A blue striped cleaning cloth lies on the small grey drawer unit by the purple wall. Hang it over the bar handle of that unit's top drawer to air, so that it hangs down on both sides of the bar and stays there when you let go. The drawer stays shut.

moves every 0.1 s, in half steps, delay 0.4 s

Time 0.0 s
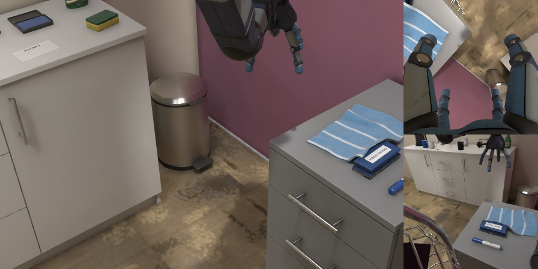C536 R540679573500600500441500580150t500414647i586500647m500586647r414500647e515636514

hold
R509508494499506502500t500504500i496500500m500496500r504500500
R524518488497514500500t500507500i493500500m500493500r507500500
R540530480497520500500t500510500i490500500m500490500r510500500
R552538474500528500500t500510500i490500500m500490500r510500500
R557544470501532498500t500508500i490500500m500490500r510500500
R558544468502532497500t500506500i490500500m500490500r510500500
R560544470501532498500t500505500i489500500m500489500r511500500
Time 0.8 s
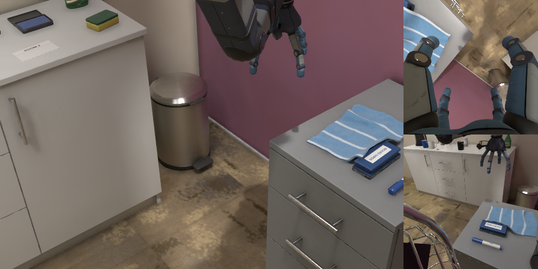C536 R543682571500600499446501584144t500420647i580500647m500580647r420500647e516636513

R561546468501532498500t500506500i489500500m500489500r511500500
R561544471501532498500t500507500i489500500m500489500r511500500
R558544468500532500500t500508500i489500500m500489500r511500500
R553538475501530498500t500508500i489500500m500489500r511500500
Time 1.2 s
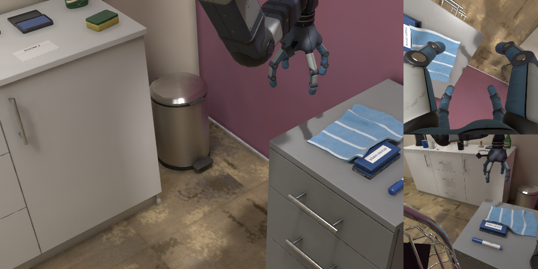C536 R558693563500600499471501596118t500431647i566500647m500566647r434500647e521637508

R540530480501522498500t500508500i489500500m500489500r511500500
R524518488500514500500t500508500i489500500m500488500r512500500
R511506496t500508500i488500500m500488500r512500500
Rt500509500i493500500m500493500r507500500
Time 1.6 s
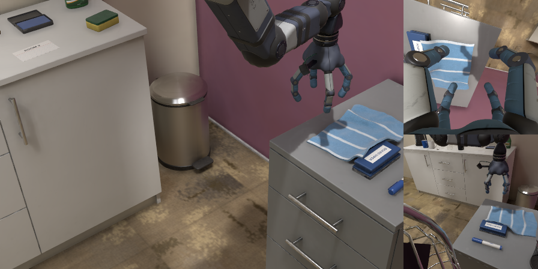C536 R569702558499600500492500600099t500439647i554500647m500554647r446500647e526636507

Rt500510499i494500499m500494499r506500499
Rt500511500i496500500m500496500r504500500
R500506500t500511500m500497500r503500500
R500520500t500508498i486500496m500486496r514500496e498520499
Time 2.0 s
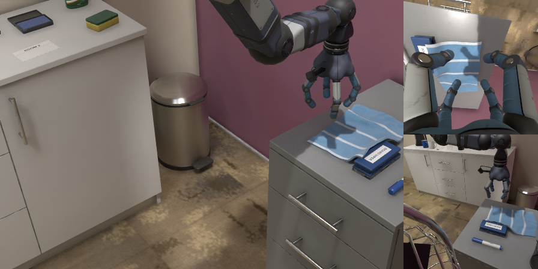C536 R574705555500600500501500600073t500451647i540500647m500539647r460500647e529635507

R500536500t500501500i499500500m500499500r501500500e498540499
R498546499t500501500i501500500m500501500r499500500e500548497
R500548500i505500502m500506502r494500502e501544498
R500546500e500542500
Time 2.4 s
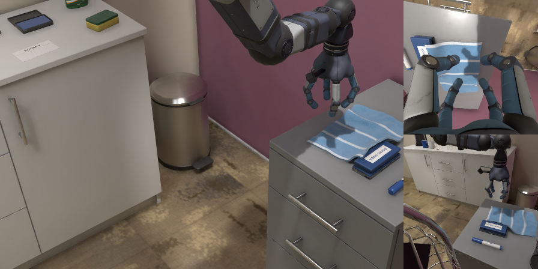C536 R574707556500600500501500600054t500464646i534500646m500533646r467500646e529637507

R500534500e498542499
R499518502i501500500e498528499
Re498508499
R502500501
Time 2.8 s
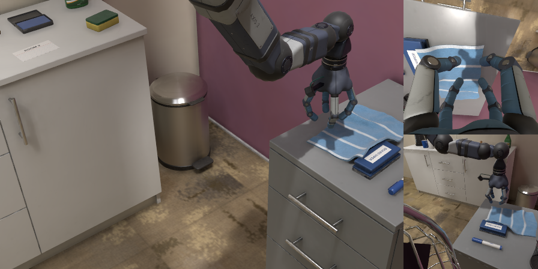C536 R574716555500600500501500600054t500465646i534500647m500534647r466500647e529644506

hold
hold
R498518499500502500500
R497538500
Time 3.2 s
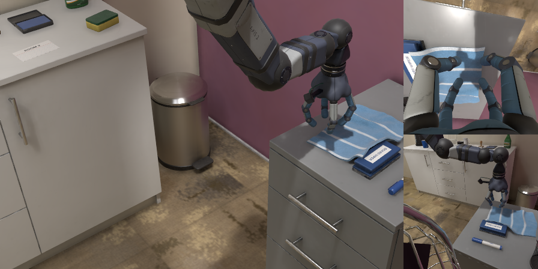C536 R574720556500600500501500600054t500465646i535500647m500535647r465500647e529650506

R496550499500502500500
R499550502
R500542500
R502530501
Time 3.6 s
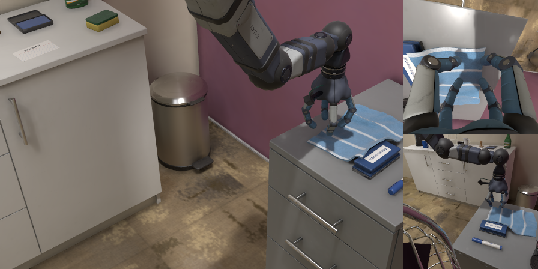C536 R573724555500600500502500600054t500465646i535500647m500535647r465500647e529650507

R500516500
hold
hold
Rt500501500i498500500m500498500r502500500
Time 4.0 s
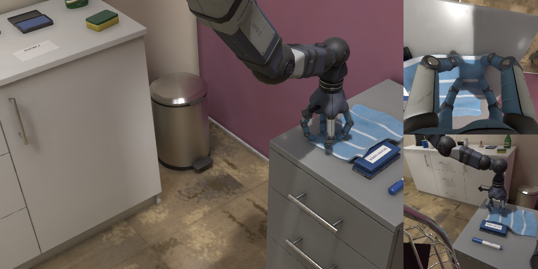C536 R573733556500600500502500600054t500465646i535500647m500535647r465500647e531647509

Rt500504500i495500500m500495500r505500500
hold
Rt500504500i495500500m500495500r505500500
Rt500504500i495500500m500495500r505500500
Rt500504500i495500500m500495500r505500500
Rt500504500i495500500m500495500r505500500
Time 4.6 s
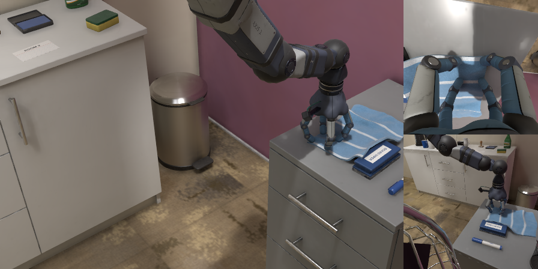C536 R574733556500600500502500600049t500467646i533500647m500532647r468500647e531647509

Rt500504500i496500500m500495500r505500500
Rt500504500i496500500m500495500r505500500
Rt500504500i496500500m500495500r505500500
Rt500504500i496500500m500495500r505500500
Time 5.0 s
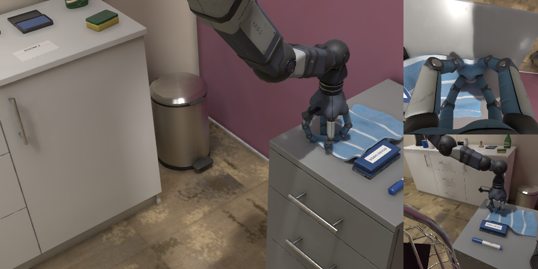C536 R574733556500600500502500600039t500472646i527500646m500527646r473500647e531647509

Rt500504500i496500500m500495500r505500500
Rt500504500i496500500m500495500r505500500
Rt500504500i496500500m500495500r505500500
Rt500504500i496500500m500495500r505500500
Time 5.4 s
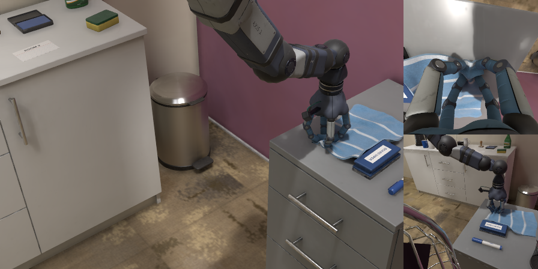C536 R574733556500600500502500600028t500477646i522500646m500521646r478500647e531647509

Rt500504500i496500500m500495500r506500500
Rt500505500i496500500m500495500r506500499
Rt500506500i495501500m500494500r502500499
Rt500501499i494501500m499493499
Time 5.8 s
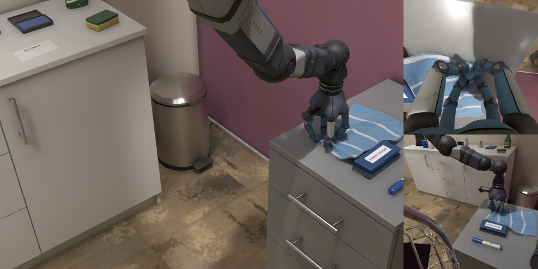C536 R574733556500600500502500600019t500481646i519500646m500516647r483500647e531647509

Ri493501500m499498499
Ri492501499
Rt500508496i490502494m500488494r510500495
Rt500520490i475501483m501472483r527499484
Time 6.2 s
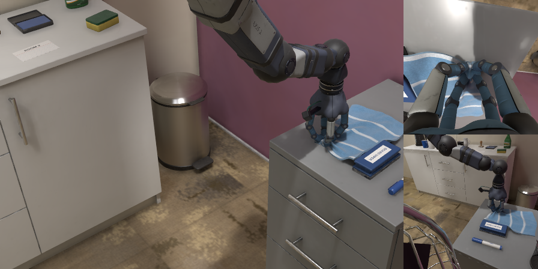C536 R574733556500600500502500600015t500483648i516499648m501514648r484501648e531647509

R498506496t500529482i462501469m501459468r539499471
Rt500531479i460502465m501457463r542500466
hold
R498500496
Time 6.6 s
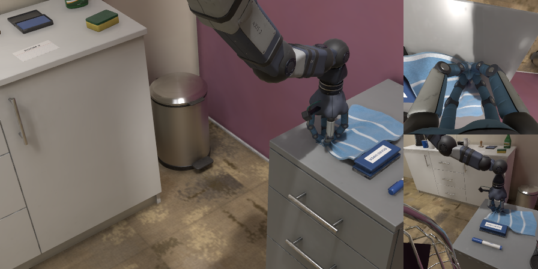C536 R573733556500600500502500600012t500484646i512498647m499512647r485500647e531647509

R498482496500502500500
R497460498
R498438499500504500500
R498422499500506500500
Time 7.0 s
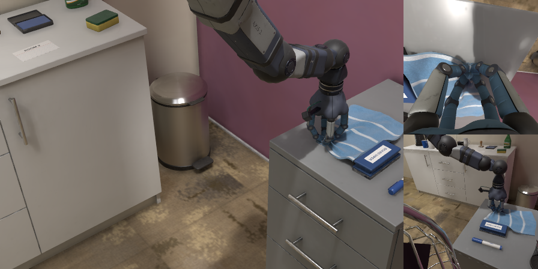C536 R573733556500600500502500600008t500486646i511498646m500510646r487499646e531648509

R498416496500508500500
R495416494502510497500
R491414488509514492500
R487414480517516487500
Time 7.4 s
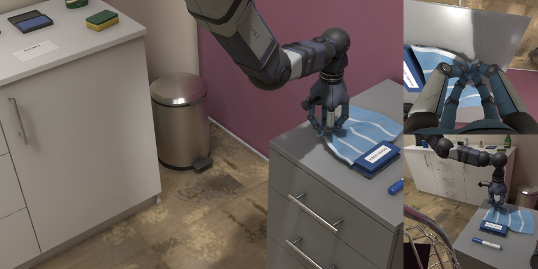C536 R573723555500600500505500600008t500486646i511498646m500510646r487499646e529650506

R482416474521516485500
R478418469522518484500
R471426461523518482500t500528480
R466438455523516482500
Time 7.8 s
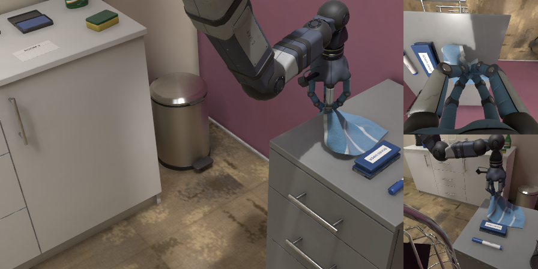C536 R572701553507599508515491599007t500486646i511498646m500510646r487499646e523655500

R459450445521514485500
R455458439520512487500
R460470446514508491500
R470482460508506496500
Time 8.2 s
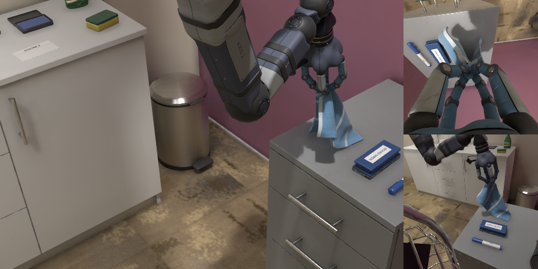C536 R566685545522595523524472593007t500487645i511498646m501510646r488500646e514661489

R487492480
hold
R500500500
hold
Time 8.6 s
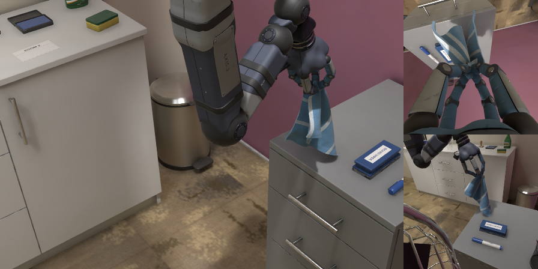C536 R558678535530590531528461588007t500487645i511498646m501510646r488500646e505664479

B499500500
B491497500
B477493500
B462489500
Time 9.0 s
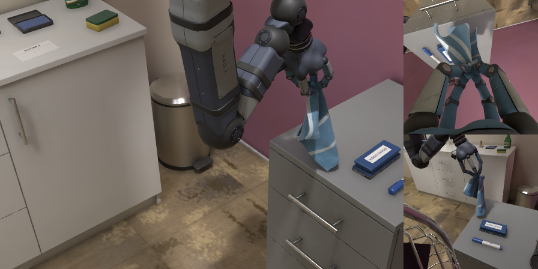C536 R557678534530590531528460587007t500487645i511498646m501510646r488500646e503664477

B453487500
B453486500
B460488500
B472492500
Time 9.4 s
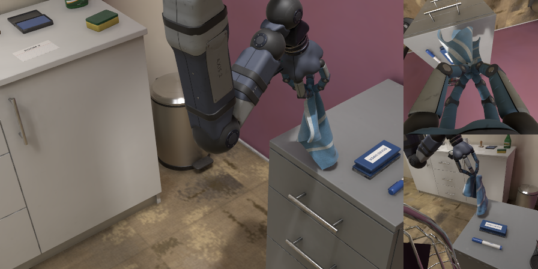C536 R552678526530590531528460587007t500487645i511498646m501510646r488500646e497664470

B488497500
hold
hold
hold
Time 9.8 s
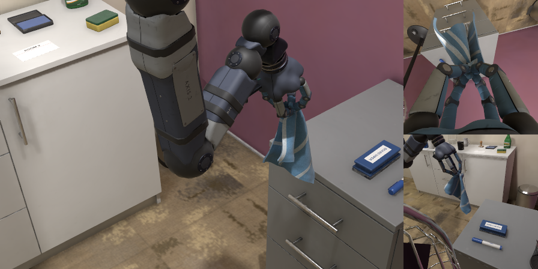C536 R540678511530590531529460587007t500487645i511498646m501510646r488500646e486664455

hold
hold
R501504498
R508520496496500502500
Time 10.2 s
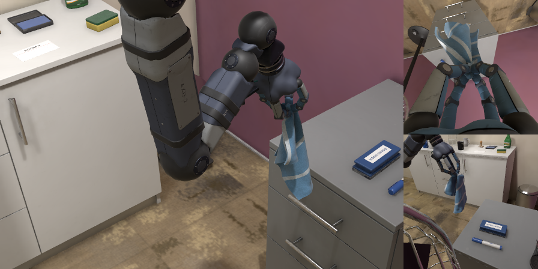C536 R540678511530590531528460587007t500487645i511498646m501510646r488500646e486664455

R515540496491500506500
R528554503486502512500
R539556511484502515500
R548544526481500516500
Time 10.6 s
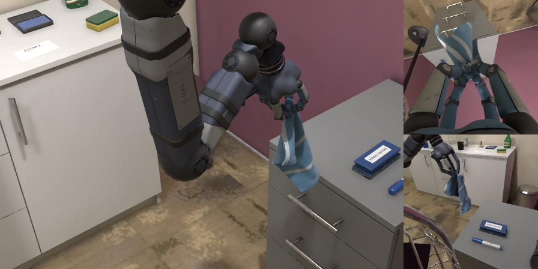C536 R541679511530590531529461587007t500487645i511498646m501510646r488500646e486665455

R553532536483500517500
R555526540484500515500
R551528535485500514500
R543536529486500515500
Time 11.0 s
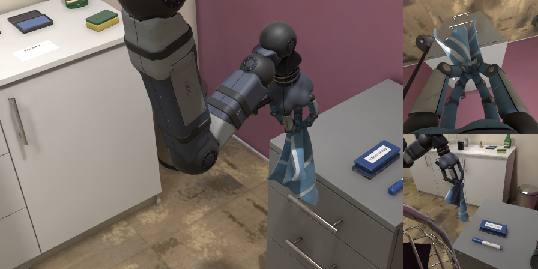C536 R547691512521596520532474591007t500487645i511498646m501510646r488500646e490664458

R535542521488502513500
R524546508489502512500
R518550496491500508500
R517548487495500506500
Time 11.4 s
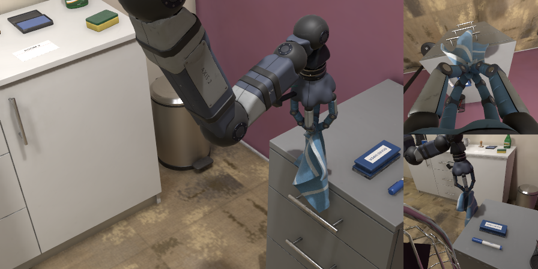C536 R559699521507599507534491593007t500487646i511498646m501510646r488500645e507656474

R517546480
R517546477
R511546478
R506548485
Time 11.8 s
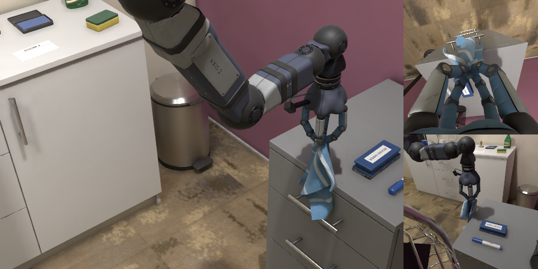C536 R564709521500600500535500594007t500487646i511498646m501509646r488500645e513653477

R500550490
R492552494
R486550492
R480546487
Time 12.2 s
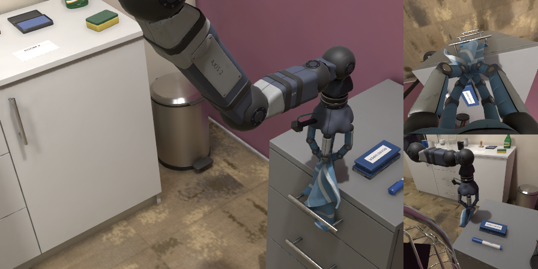C536 R567720516500600500535500594007t500487646i511498646m501509646r488499645e514653476

R473542483
R465542479501500498500
R464538478502500497500
R465534479502500497500
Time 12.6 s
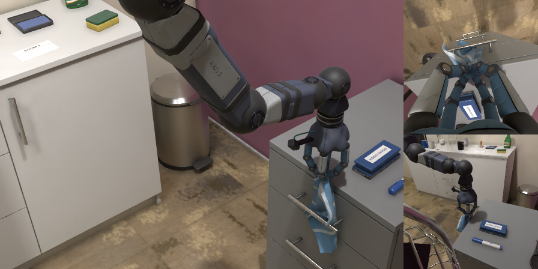C536 R564731514500600500535500594007t500487646i511498646m501509646r488499645e512654474

R470528483502500497500
R483516490
hold
hold
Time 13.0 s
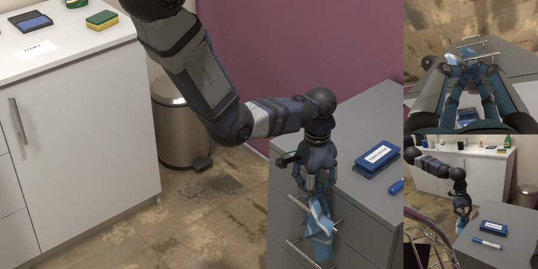C536 R556739510501600501535498594007t500487646i511498646m501509646r488500645e505659469

hold
R497502498
R484514491502500497500
R472528484505500494500
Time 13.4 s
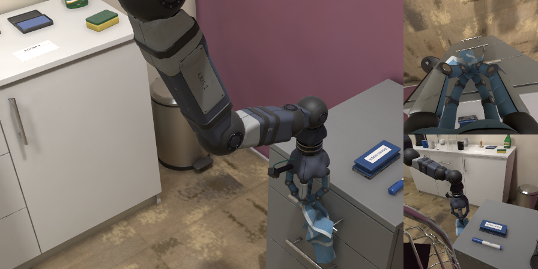C536 R554741508502600502535497594007t500487646i511498646m501509646r488500645e502660467

R464540478505500494500
R470544480506500492500
R476550485506500492500
R480554487505500494500
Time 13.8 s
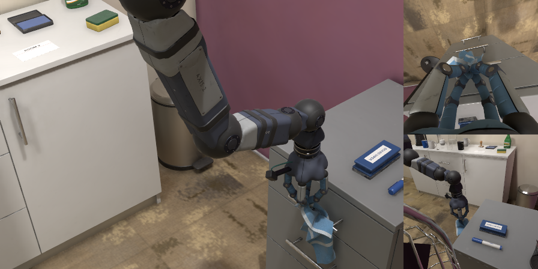C536 R551744506505600504535495593007t500487646i511498646m501510646r488500645e499661464

R486550492505500494500
R491542496504500495500
R495524496
R500506500503500500500
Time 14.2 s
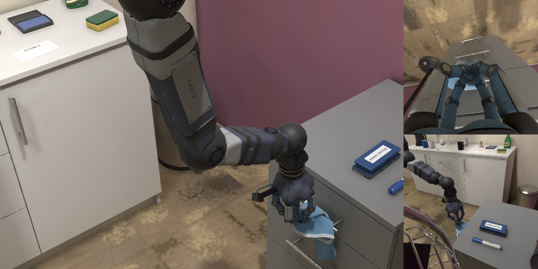C536 R545755503510599508535489593007t500487646i511498646m501510646r488500645e493663460

hold
hold
hold
hold
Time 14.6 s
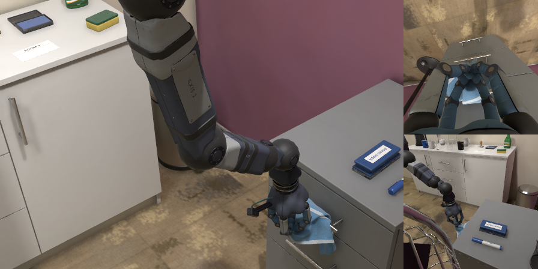C536 R544761502512599510534487593007t500487646i511498646m501510646r488500645e494663460

Rt500527481i462502467m499460466r538500469
Rt500517488i474502480m499473479r526500481
Rt500498498i499502495m499500495r501500496
Rt500486501i516502500m499518500r485501501
Rt500484502i518502501m499520501r483501502
Rt500485502i518502502m499520502r483500502
Rt500495501i508501501m500509501r492500501
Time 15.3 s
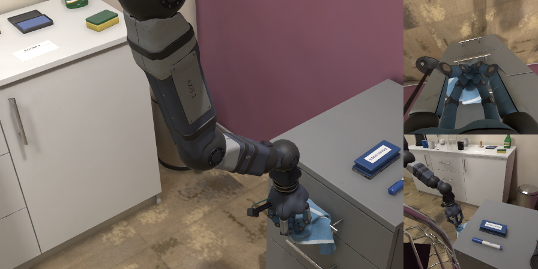C536 R544761502512599510534486593008t500486645i512498646m501510646r487499646e494663460

Ri502500500m500501500r499500500
R497500498t500502500i499500500
R482500491
R465498484i499500500
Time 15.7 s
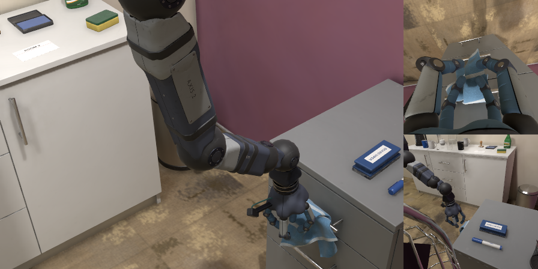C536 R544761502512599510534486593042t500471647i528500646m500528646r472500647e493663460

R454496478
R451492479
R451484481
R454474485502500501500
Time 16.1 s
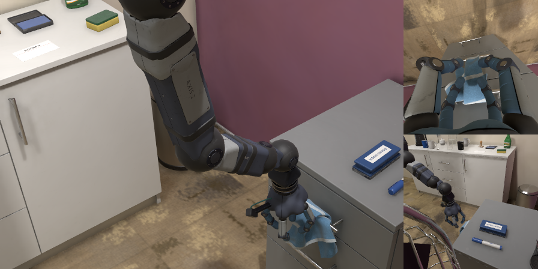C536 R542761501512599510534486593043t500471647i530500646m500530646r471500647e490664457

R456464489
R457456491502500501500
R459446495
R464442498500500503500
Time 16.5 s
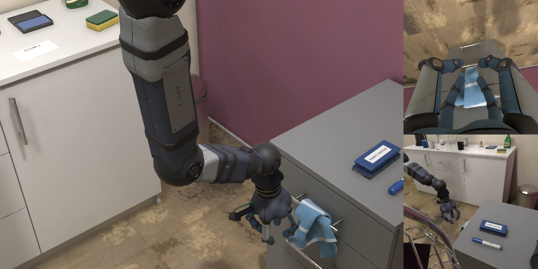C536 R531758497512599510534486593043t500471647i529500646m500529646r471500647e479665448

R473448503
R483460503502498501500
R492478501
hold
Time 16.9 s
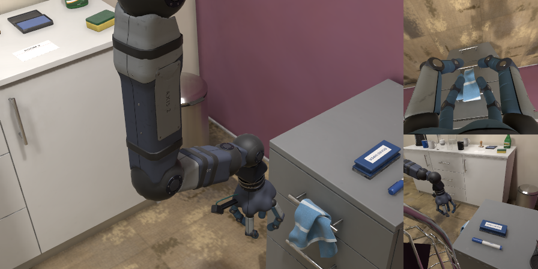C536 R522747495511599511534485593043t500471647i529500646m500529646r471500647e472664440

hold
hold
R500500500
hold
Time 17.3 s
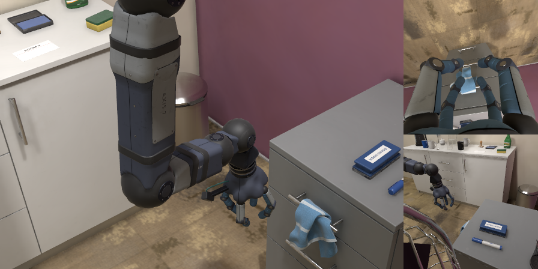C536 R518740495510599512534485593043t500471647i529500646m500529646r471500647e470664437

hold
hold
hold
hold
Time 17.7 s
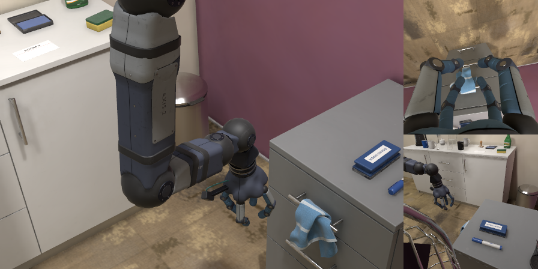C536 R518740495510599512534485593043t500471647i529500646m500529646r471500647e470664437

hold
hold
hold
hold
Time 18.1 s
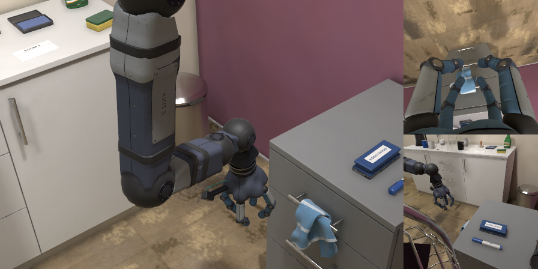C536 R518740495510599512534485593043t500471647i529500646m500529646r471500647e470664437

hold
hold
hold
hold
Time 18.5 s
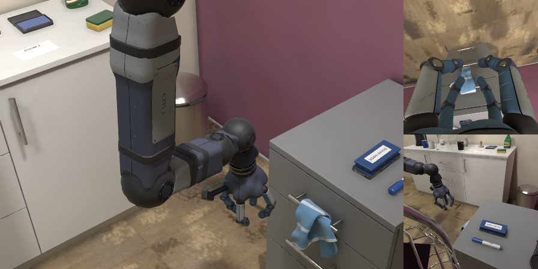C536 R518740495510599512534485593043t500471647i529500646m500529646r471500647e470664437

done
